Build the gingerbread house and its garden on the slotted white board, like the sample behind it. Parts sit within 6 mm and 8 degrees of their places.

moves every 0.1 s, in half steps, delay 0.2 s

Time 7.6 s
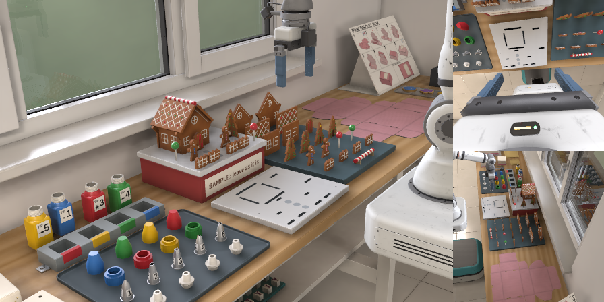C521 R541578572500600500564500577110e620493532

hold
B498500498
B492500491
B484500481
B476501468
B468501456
R501500502 B461501443
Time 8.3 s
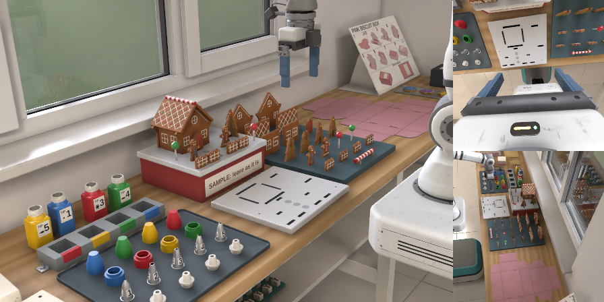C521 R547578570500600499566500575110e625493529

B454502433
R503500501 B449503424
B445504414
B443504410
B441505406
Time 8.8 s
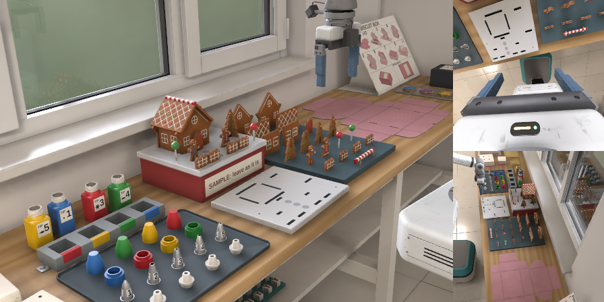C521 R572578567500600499577501564110e642493514

B441506403
B443507402
R501500502 B445508407
B449509416
B454509426
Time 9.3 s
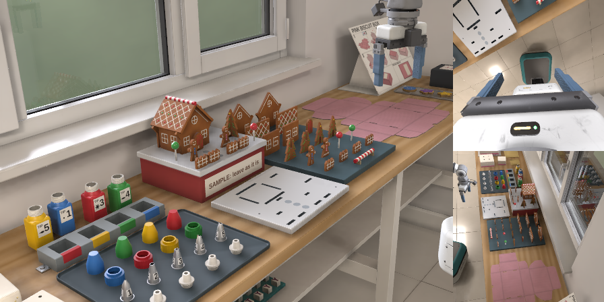C521 R607578560500600500590501544110e662493491

R497500499 B461509437
B466511453
B474511470
B483510485
R498502505 B490511498
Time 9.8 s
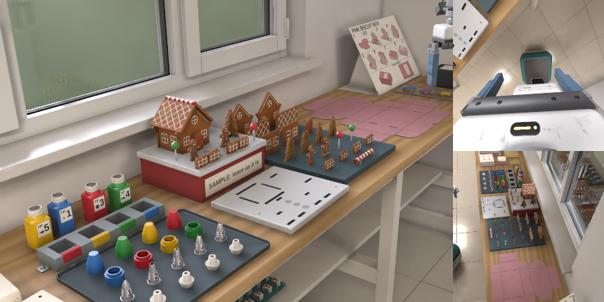C521 R632578552500600500597500524110e673493474

R495500498 B497512503
B504512503
B512511498
B519511490
B527510481
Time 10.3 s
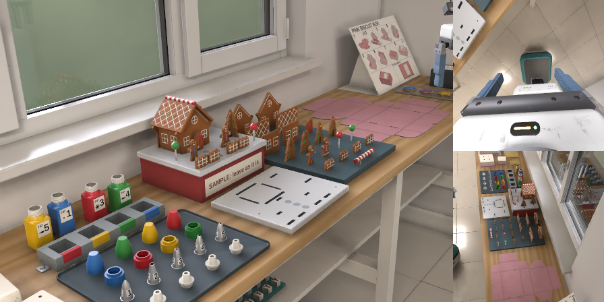C521 R631578552500600500597501526110e672493474

B533509475
B538508470
B543507465
R501500502 B547506460
B551504456
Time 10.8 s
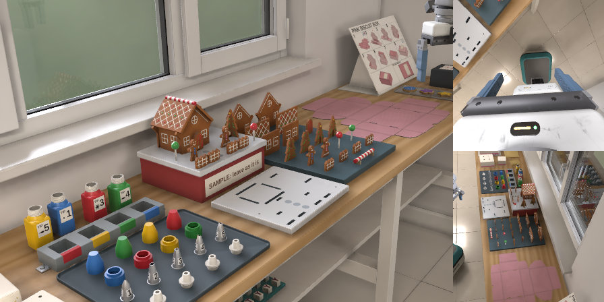C521 R626578569500600500597500526110e668493491

B554503453
B556501451
B557500450
B558499452
B557497454
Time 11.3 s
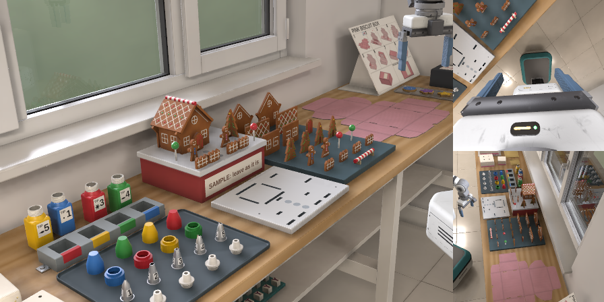C521 R624578598500600500598501521110e662493518

B555496457
B552495460
B550495465
B546494470
B540494475
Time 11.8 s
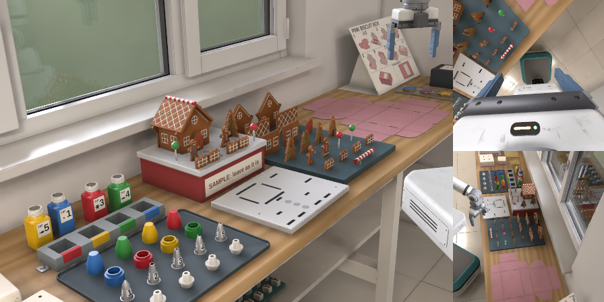C521 R627578628500600500599501514110e658493546

B534493481
B528493490
R499500498 B522493498
B515493503
hold
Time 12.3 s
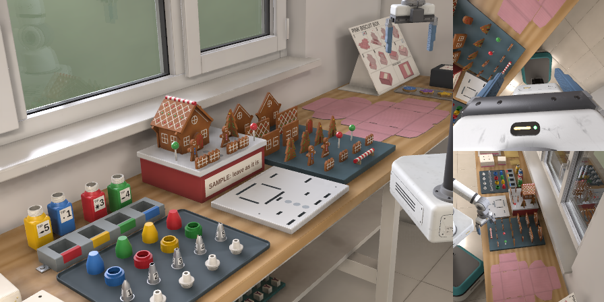C521 R631579647499600500600501507110e657493562

hold
hold
hold
hold
R485502490500502500460 B500500500
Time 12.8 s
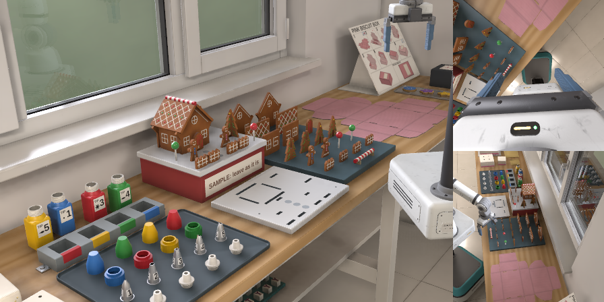C521 R631578648500600500600501507110e657493564

R469508476500504500460
R448526460500510500460
R434546452500518500460
R425562443500524500460
R421568441500528500460
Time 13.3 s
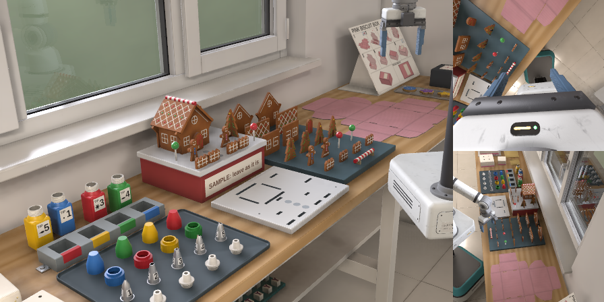C521 R621583641500600500600500500082e657493563

R421572441501530502460
R422572442499532503460
R422574442499532503500
R422574442498534501500
R422574442500534500500
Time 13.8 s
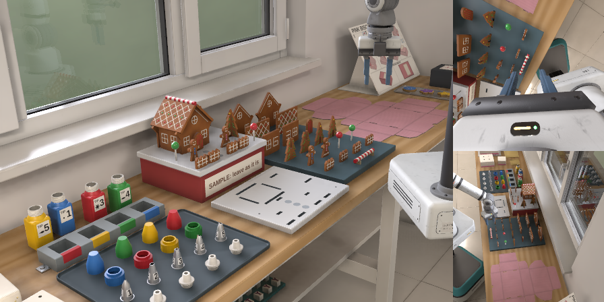C521 R602601627500600500597500474037e652493568

R423576444501534502500
R423576444501532502500
R425578443499530503500
R427578447499528503500
R433576450498526501500
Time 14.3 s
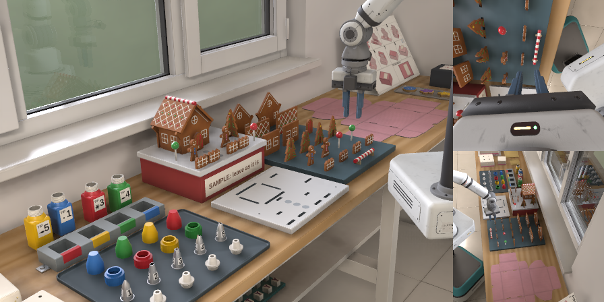C521 R582620613500600500585500448024e636496577

R443568459498520501500
R454558466499514503500
R472544479501508502500
R486532487
R494518497
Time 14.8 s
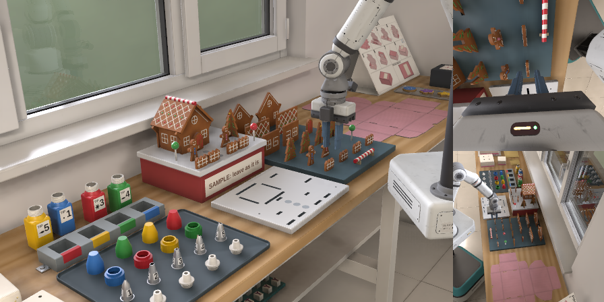C521 R569637603500600500576500435024e618502581

hold
hold
hold
R503516501
R504532503
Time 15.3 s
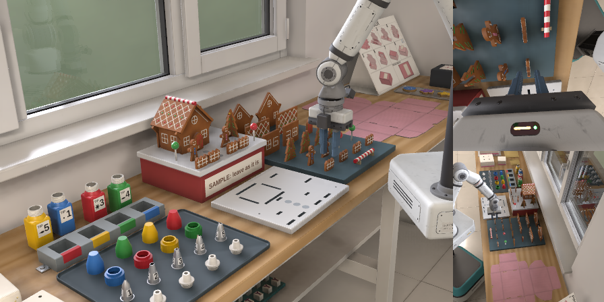C521 R569639603500600500576500435024e616504581

R502538504
R502532504498498501500
R501522502
R500512500
hold
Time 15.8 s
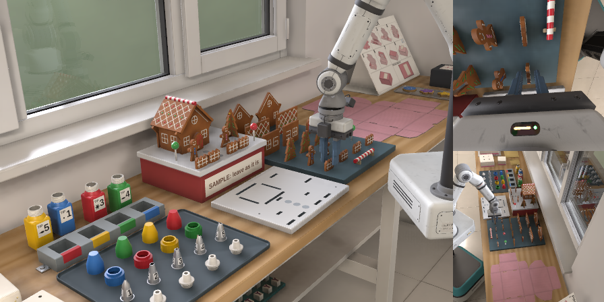C521 R569646604500600499576500435024e610507584

hold
R500500500
hold
R500500500500500500482
hold
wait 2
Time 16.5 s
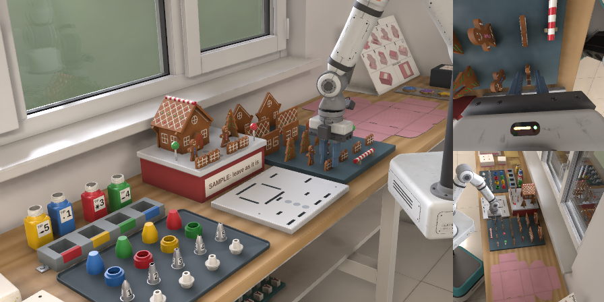C521 R569647603500600500576500435021e610507585

hold
hold
R500498500
R500482500
R498460496
R491438480
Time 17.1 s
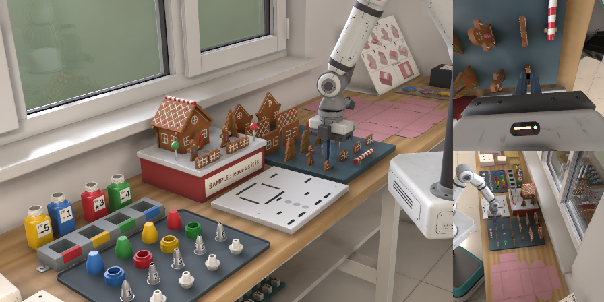C521 R569646603500600499576500435007e611507584

R481426458
R468438431
R458458411
R451480399
R449492396500500500500
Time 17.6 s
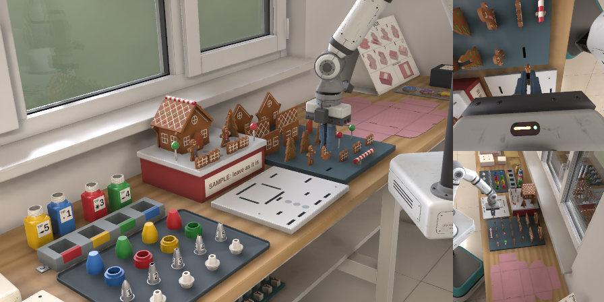C521 R563631591500600500576500436007e619501574

R453502394
R450508393
R451514395498498501500
R451518395
R451520395
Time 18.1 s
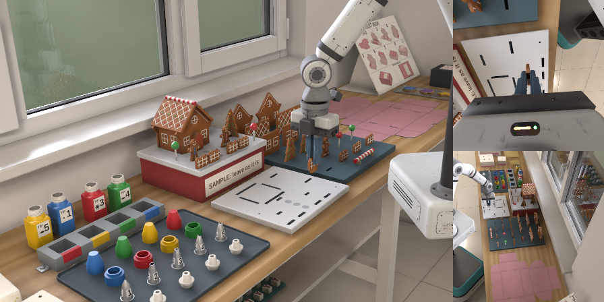C521 R550631565500600500577500436007e612504563

R452520396
R454522400
R457524405
R463528420
R471528439
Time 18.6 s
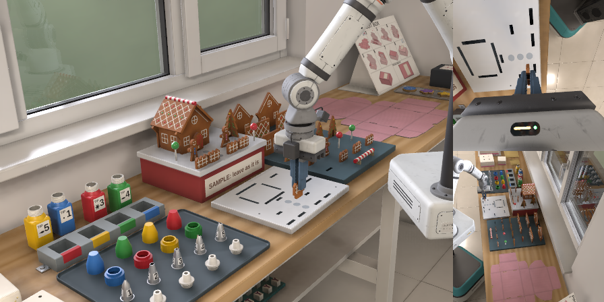C521 R538637539500600500577500436007e601511551

R481526462
R492524482
R499516494
hold
hold
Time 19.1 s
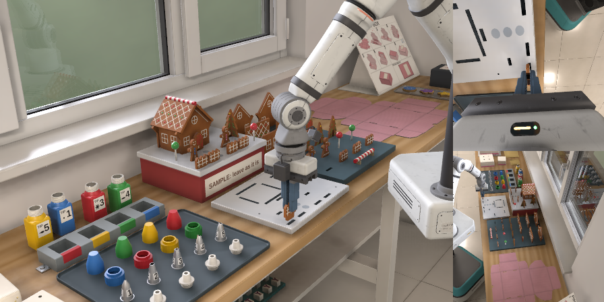C521 R534643530500600500577500436007e595516546

hold
R503500501500498500500
R504502500
R504506500500498500500
R502512499
R500516500
R500516500
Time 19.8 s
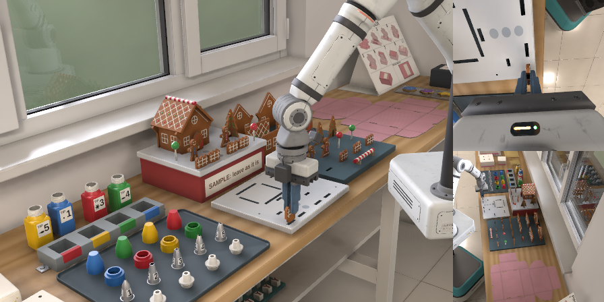C521 R534644530500600500578500437007e594517546

R500512500
R500508500
R500504500
hold
hold
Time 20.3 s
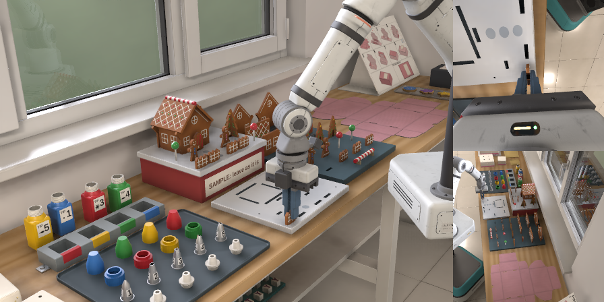C521 R534647530500600500578500437007e593518545

R500502500500500500518
hold
hold
hold
hold
hold
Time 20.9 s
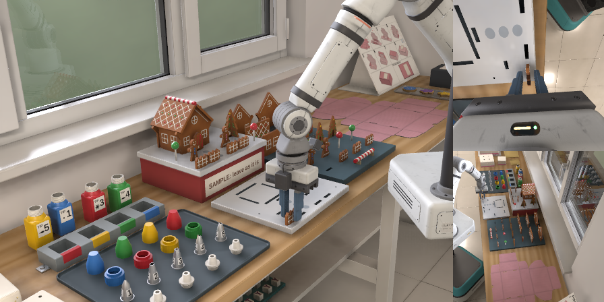C521 R534647530500600500578500437025e593518545

R500488500
R500470500
R502442504
R506416511
R515410531
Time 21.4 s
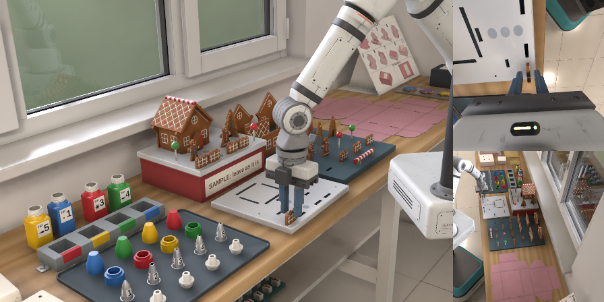C521 R535641530500600500578500437025e596515546

R529426557
R541454582
R550484598501502497500
R553504603
R553512603
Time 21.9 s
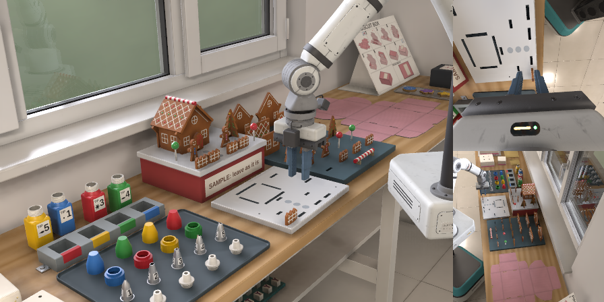C521 R543626545500600499578500437025e610505555

R555512604
R555510604
R554510605
R553510603500502500500
R554512605
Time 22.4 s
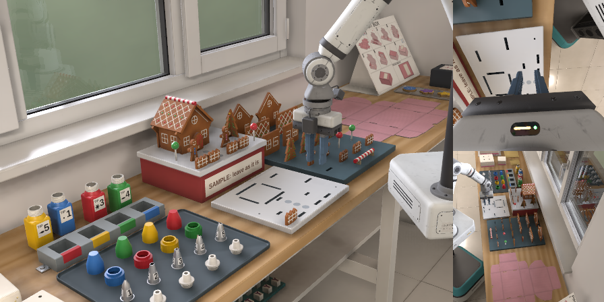C521 R557629571500600499577499437025e617501566

R554512605
R554512605
R554512605
R553512603
R551512600
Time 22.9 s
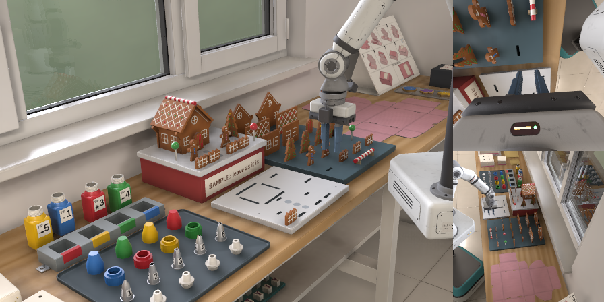C521 R571632597500600499577499436025e622500577

R545516589502502499500
R536524574
R525528550
R513528527
R506522511
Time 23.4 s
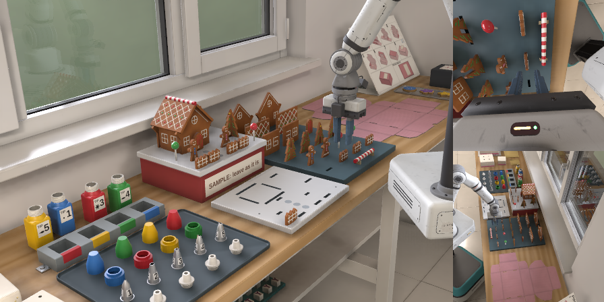C521 R581637617500600499576499435025e623502587

R502512504
hold
hold
hold
R499512498
R499524498
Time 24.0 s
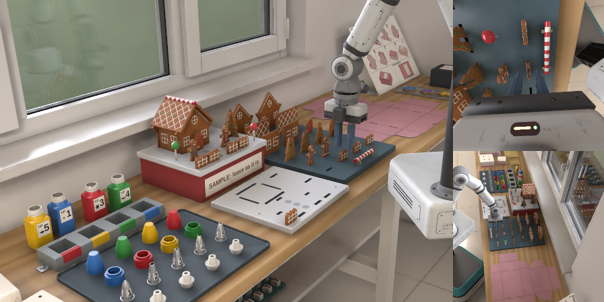C521 R582640619500600499576500435025e621503589

R499532498
R500530500
R500522500
R500512500
hold
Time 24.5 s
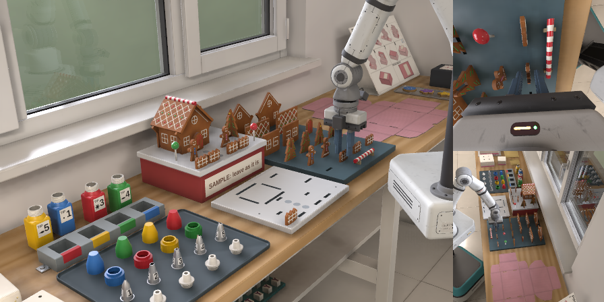C521 R582647619500600499576499435025e617506593

R500500500
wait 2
R500500500501498502482
hold
R500500500500500500500
hold
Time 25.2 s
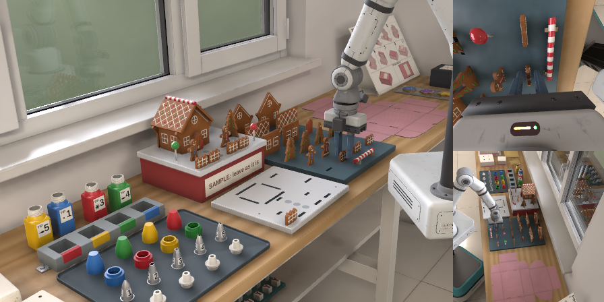C521 R582647619499600500577500436014e616507593

hold
hold
R500490500
R500472500
R495446491
R489426476
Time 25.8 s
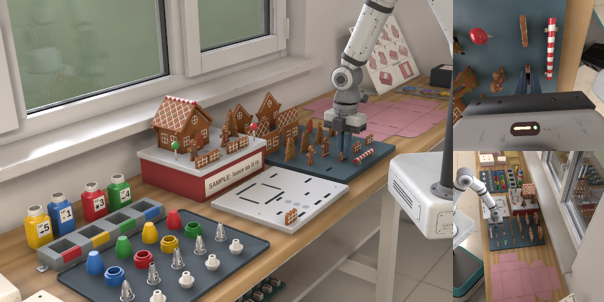C521 R582646619500600500576500436007e618505592

R475428450
R462452423
R454478404
R450494397500498500500
R449500396
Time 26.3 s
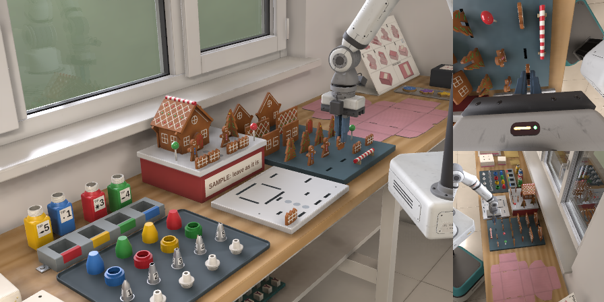C521 R576632607500600500576500436007e625499579

R448502394
R448502394
R451502395
R449504396497498499500
R449504396
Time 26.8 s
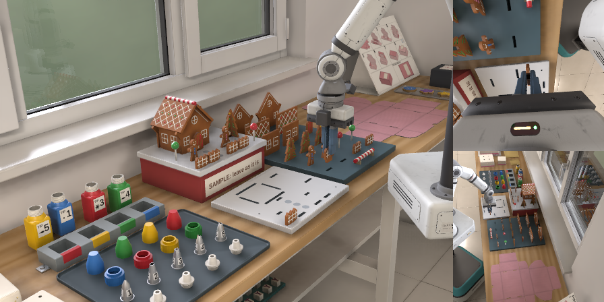C521 R563631581500600501577500436007e619501569

R448502394
R448502394
R450506397
R452512401500498500500
R461524417
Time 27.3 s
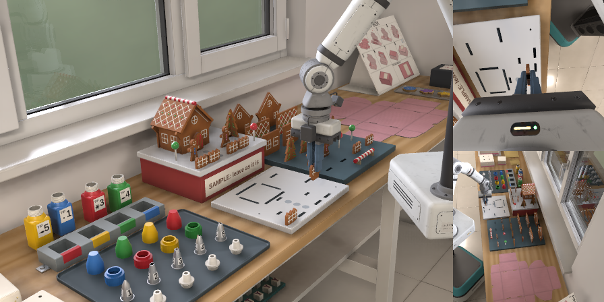C521 R550632555501600500578499437007e610505558

R472540440
R483546466498500501500
R492540486
R498524496
hold
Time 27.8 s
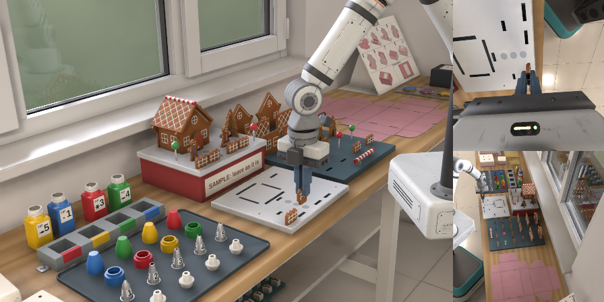C521 R542639539501600500578500437007e600511551

R500502500
R500500500
hold
R500502500
R500506500
R500512500
